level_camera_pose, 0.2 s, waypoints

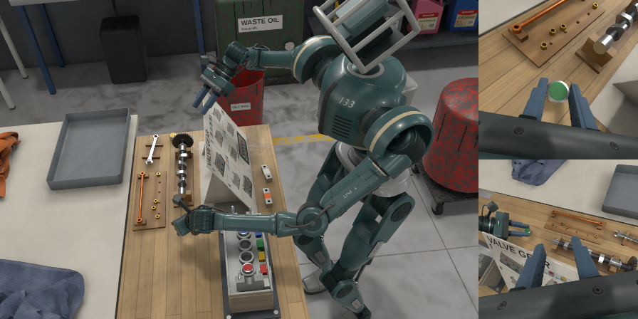R -175 928 1241, -61 64 -47, -61 0 80, 36. L -246 1186 991, -46 67 59, 79 -1 62, 29. Base. Camera 1257, -4 68 73, 100 5 0
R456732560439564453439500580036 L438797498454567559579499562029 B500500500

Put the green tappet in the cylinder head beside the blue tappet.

L439785490449566554572499569000
